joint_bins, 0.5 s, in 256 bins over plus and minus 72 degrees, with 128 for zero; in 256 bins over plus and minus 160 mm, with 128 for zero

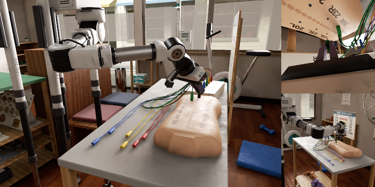R joints 76 78 -90 107 -81 57 149, 765 -54 899, 36 55 -75, -84 55 0, 10. Torso joints 649. Base. Camera 847 -860 1130, -37 88 -30, 92 38 -3

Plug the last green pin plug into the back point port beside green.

126 126 127 127 126 125 129 0 128 128 128 128
